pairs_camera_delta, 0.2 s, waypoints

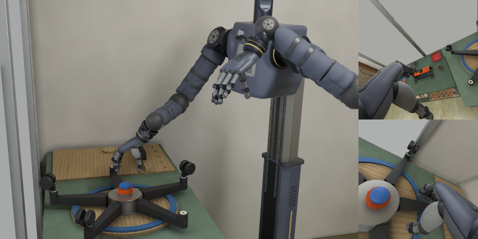R -202 194 1777, -2 96 27, -99 -5 10, 69, tips 15 5 124, 21 89 126, 4 89 125, -12 89 121, -27 90 109. L 152 -66 1321, -2 96 27, 86 -13 50, 96, tips 15 12 123, 21 -106 124, 4 -106 125, -13 -107 122, -28 -104 102. Base. Camera 796, 2 -96 -27

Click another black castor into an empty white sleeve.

R: position x=+0 y=-18 z=+58 rotation rx=+0.0 ry=+9.8 rz=+2.2 grip=-1 thumb thumb_x=+0 thumb_y=+0 thumb_z=+0 index index_x=+0 index_y=+0 index_z=+0 middle middle_x=+0 middle_y=+0 middle_z=+0 ring ring_x=+0 ring_y=+0 ring_z=+0 little little_x=+0 little_y=+0 little_z=+0 | L: position x=+0 y=+0 z=+0 thumb thumb_x=+0 thumb_y=+0 thumb_z=+0 | base forward=+0 left=+0 turn_left=+0.0
